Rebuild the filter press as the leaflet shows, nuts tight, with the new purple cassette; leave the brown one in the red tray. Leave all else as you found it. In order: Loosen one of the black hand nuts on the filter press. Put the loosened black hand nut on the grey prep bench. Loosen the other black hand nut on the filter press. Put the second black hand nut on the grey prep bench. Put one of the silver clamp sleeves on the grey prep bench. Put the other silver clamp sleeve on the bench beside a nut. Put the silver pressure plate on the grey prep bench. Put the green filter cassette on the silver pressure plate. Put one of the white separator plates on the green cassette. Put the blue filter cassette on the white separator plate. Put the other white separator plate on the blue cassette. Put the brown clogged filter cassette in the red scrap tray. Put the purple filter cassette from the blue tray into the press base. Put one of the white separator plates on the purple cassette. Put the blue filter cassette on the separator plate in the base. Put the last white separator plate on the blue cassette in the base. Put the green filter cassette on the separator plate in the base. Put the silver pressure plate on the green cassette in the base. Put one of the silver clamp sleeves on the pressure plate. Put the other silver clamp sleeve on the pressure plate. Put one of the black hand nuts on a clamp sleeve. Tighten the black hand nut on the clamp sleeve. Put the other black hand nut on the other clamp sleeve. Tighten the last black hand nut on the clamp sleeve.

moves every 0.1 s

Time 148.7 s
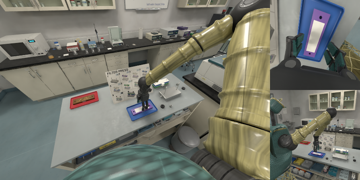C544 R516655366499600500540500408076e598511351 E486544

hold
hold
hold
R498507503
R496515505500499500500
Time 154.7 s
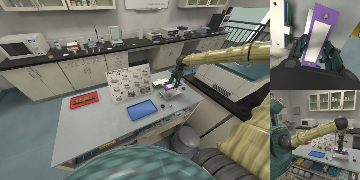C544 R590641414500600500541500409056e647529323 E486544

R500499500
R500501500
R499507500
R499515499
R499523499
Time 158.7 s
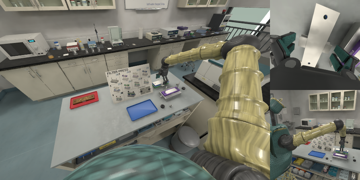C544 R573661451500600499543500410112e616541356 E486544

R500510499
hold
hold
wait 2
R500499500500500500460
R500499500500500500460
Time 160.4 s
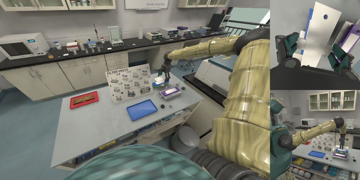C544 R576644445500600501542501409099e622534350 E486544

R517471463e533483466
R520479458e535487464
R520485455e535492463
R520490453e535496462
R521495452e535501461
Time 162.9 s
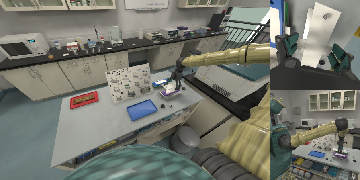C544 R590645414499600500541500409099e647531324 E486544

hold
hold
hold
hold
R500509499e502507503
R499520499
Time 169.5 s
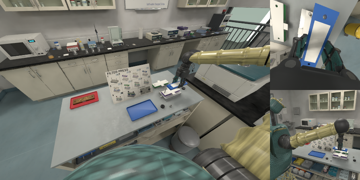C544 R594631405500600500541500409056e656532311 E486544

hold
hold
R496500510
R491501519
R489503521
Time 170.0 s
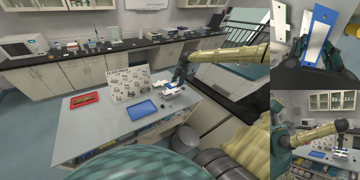C544 R592632410500600500541500409056e653530315 E486544

R490505518
R494505510e493502511
R498506502
R501509499
R500512499
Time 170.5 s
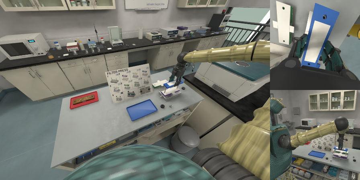C544 R590636414500600500541500409056e649530321 E486544

R499514499
R499514499
R500508500
hold
R499498499
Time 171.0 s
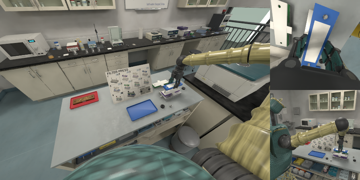C544 R590641414500600500541500409056e648531323 E486544

hold
hold
hold
R499508500
R499518500e498507507
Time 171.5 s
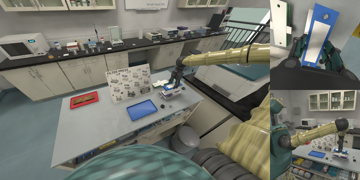C544 R590644414500600500541500409056e648532323 E486544

R499527499e498510509
R500529500e497510510
R500525499e497509509
R499517499
R499507499
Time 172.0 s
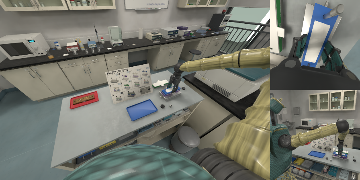C544 R590656414500600500541500409056e647536328 E486544

hold
hold
R500503499500500500540
R500503499500500500540
R500502500500500500540
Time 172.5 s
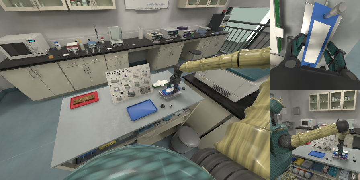C544 R591657414500600499541500409086e646536328 E486544

R499499500501500500538
hold
R499499499500500500500
R500493500
R499482501
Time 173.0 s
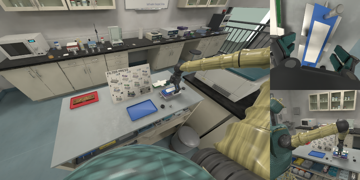C544 R591655414500600500541500409112e647536328 E486544

R494477511
R485482528e480494519
R478492543e468498533
R475501549500499500500e462502539
R476504549e461505539
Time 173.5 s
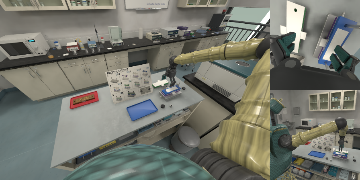C544 R582649433500600499542499409112e635533339 E486544

R477506548501499500500e461509537
R479506543e466512532
R482506534e473512524
R489504521
R496501508
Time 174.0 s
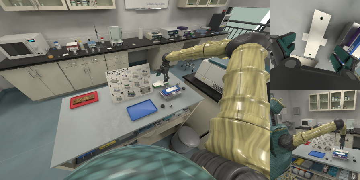C544 R573652451500600499542499409112e618539354 E486544

R500499501
hold
hold
R500508500
R500517499
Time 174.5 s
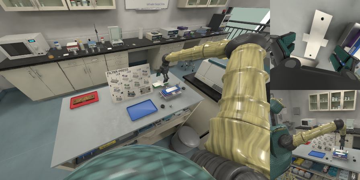C544 R573654451500600500542500409112e618539355 E486544

R500526499
R500529500
R499526499
R499519499e499512505
R499510499
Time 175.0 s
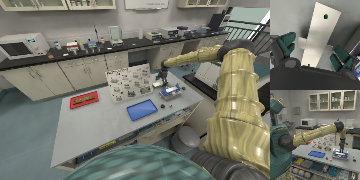C544 R573667451500600500542500409112e616545358 E486544

hold
hold
hold
R500499500500500500460
R500499500500500500460
R500500499500500500460
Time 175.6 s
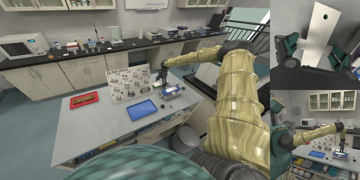C544 R573667451500600500542500409099e616546358 E486544

R499500499500500500460
R499500499500500500490
R499500500500500500490
R500493500500500500490
R500482500
R501468496
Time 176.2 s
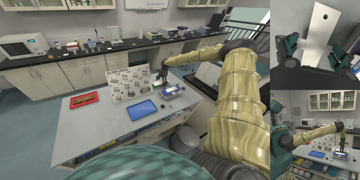C544 R573663451499600500542500409099e617544357 E486544

R503456490
R508452481e521474476
R512456472e529477470
R517464464e533481466
R520471459499501500500e535485463
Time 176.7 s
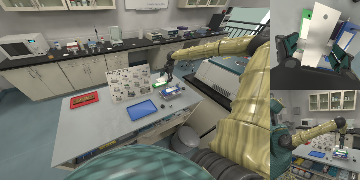C544 R579641437499600501542501409099e629532343 E486544

R521476455e536488460
R521481453e537494459
R521486452e537501459
R523492451e538507457
R520499457e532511463
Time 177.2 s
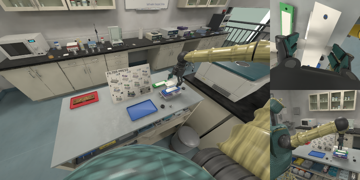C544 R591634412499600501542502409099e650530320 E486544

R514505467e523512474
R508507480e513509486
R503504492499501499500
hold
hold
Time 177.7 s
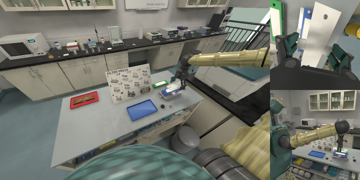C544 R594636405500600500541500409099e657534312 E486544

hold
R496500509
R491501519
R489504522
R490505518
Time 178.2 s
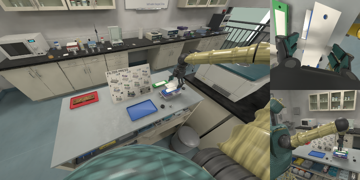C544 R591637412500600499541499409099e651531319 E486544

R495505509e494503510
R499506502
R501510500
R499512500
R499514500
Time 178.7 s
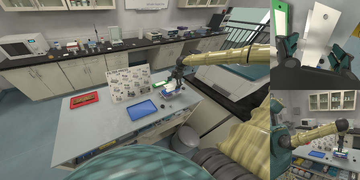C544 R590642414500600500541500409099e649533323 E486544

R500514499
R500509499
hold
hold
hold
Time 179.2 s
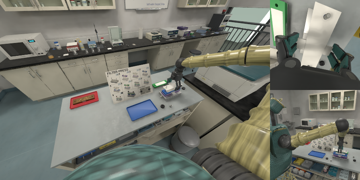C544 R591646414500600500541500409099e648533324 E486544

hold
R500506500
R500513499
R499520499e499508506
R499522499e499510507
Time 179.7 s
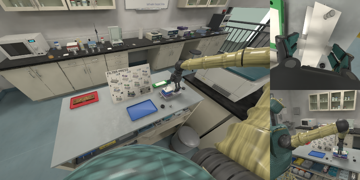C544 R591652414500600500541500409099e648535326 E486544

R500518500
R500511500
R499505499
hold
hold
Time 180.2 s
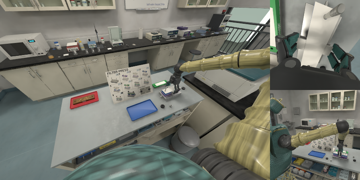C544 R591656415500600499541500409099e647537328 E486544

R500503499501500500513
hold
R499502500
hold
R499496500
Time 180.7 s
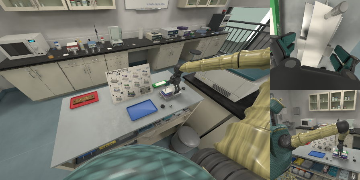C544 R591657414500600500541500409112e647537328 E486544

R498489503
R495483509
R488485524
R480491537499499500500e471497530
R476497545e466502536
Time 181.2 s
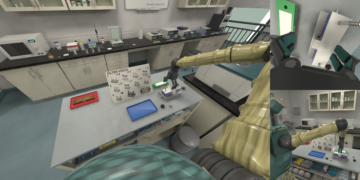C544 R585651426500600499542499409112e640534334 E486544

R477501547e464504536
R478503546e463507535
R478503544501499500500e465510532
R481503536e472511525
R486502526
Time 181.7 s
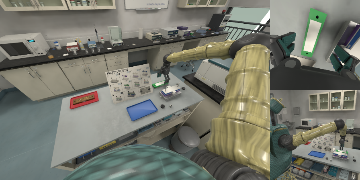C544 R574653448500600499542499409112e622539352 E486544

R494501513
hold
R500499500
hold
R499501500501500500464
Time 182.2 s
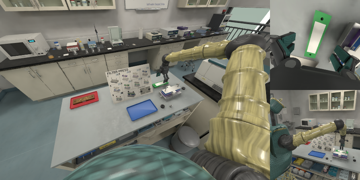C544 R573653451500600500542500409112e619540355 E486544

R499507499
R500514499
R500522499
R499526500
R499524500
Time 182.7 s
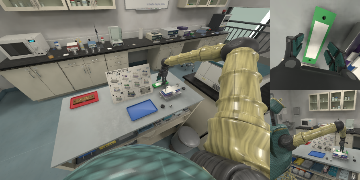C544 R573663451500600500542500409076e617544357 E486544

R500517499
R500508499
hold
hold
hold
R500500499500500500460
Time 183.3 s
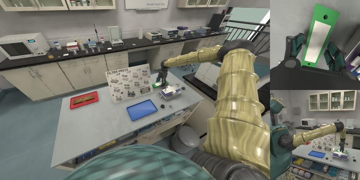C544 R573667451500600500542500409076e616546358 E486544

R500500499500500500460
R499499499500500500460
R499499500500500500460
R499499500500500500490
R499499500500500500490
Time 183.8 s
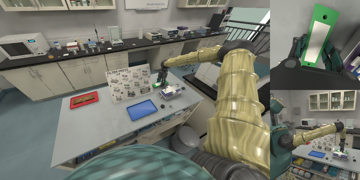C544 R573667451500600500542500409056e616546358 E486544

R499492499500500500490
R500481499e505493495
R502467495e510485489
R506455486e517477481
R510452476e524474473
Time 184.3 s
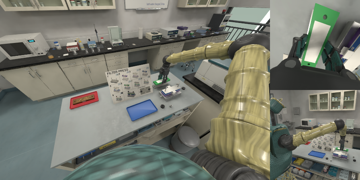C544 R575652447500600501542501409056e621539353 E486544

R514456469e529476468
R516462463499501500500e532480465
R518466460e534484462
R520469457e535489460
R521472455e536493458
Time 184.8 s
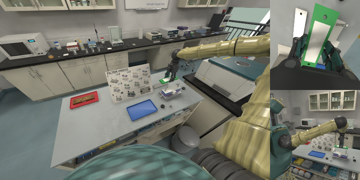C544 R584633427499600501542501409056e639529333 E486544

R521477453e537499456
R522483451e538507455
R519494457e533512461
R514506469e521512476
R507511483e511510489
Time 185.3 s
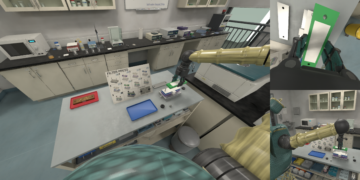C544 R594630406499600501542501409056e656533312 E486544

R502507493
hold
R499498499
hold
hold
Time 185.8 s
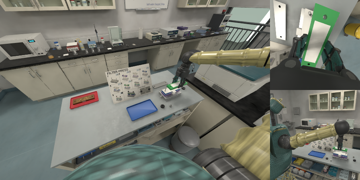C544 R594631405500600500542500409056e658534311 E486544

R495500510500501500500
R491500519
R489503522
R490505518
R495505509
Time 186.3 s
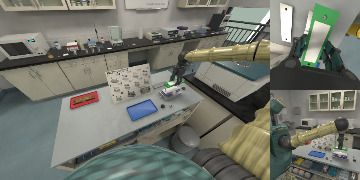C544 R591633414500600499541499409056e651530319 E486544

R499506502e499504504
R500509500e502506502
R499512499e500505503
R499514499e499504504
R499514499e499505504
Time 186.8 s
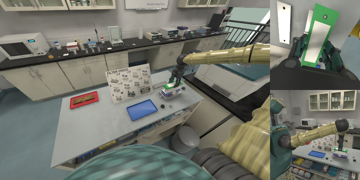C544 R590639414500600500541500409056e650533321 E486544

R499507500
R500502500
hold
hold
R499510499
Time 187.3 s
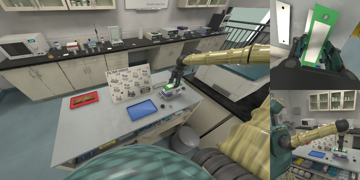C544 R590641415499600500541500409056e650533322 E486544

R499521499
R500524500
R500519500
R499510499e501506503
hold
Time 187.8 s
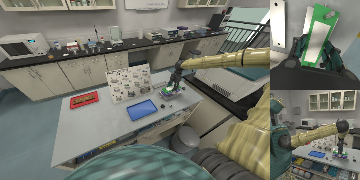C544 R590651415499600500541500409056e648536326 E486544

hold
hold
R500502499500500500520
hold
hold
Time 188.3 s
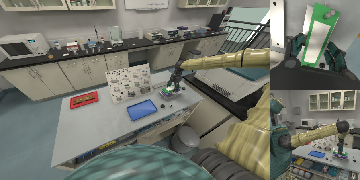C544 R590651414499600500541500409076e649537326 E486544

R499499500
R499493500
R499484500
R495480508
R488482523
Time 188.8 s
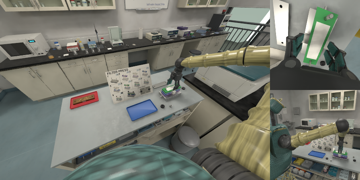C544 R589645417499600500541500409076e648535326 E486544

R482489536500499499500e473494528
R478499542
R478506543
R479510543
R480515541
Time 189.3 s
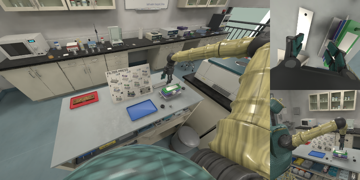C544 R579646439500600499542499409076e630533343 E486544

R480521539e469519532
R484524530501499500500e476521526
R491524518
R496516508
R499507502
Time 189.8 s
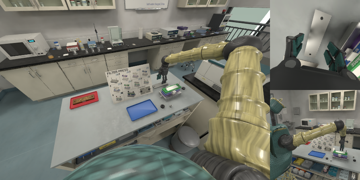C544 R573657451500600499542499409076e618542355 E486544

hold
hold
R500506500
R500515500
R500523500
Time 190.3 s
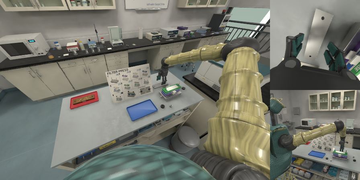C544 R573661451500600500542500409076e618543357 E486544

R500526500
R500523500
R500516499
R500508499
hold
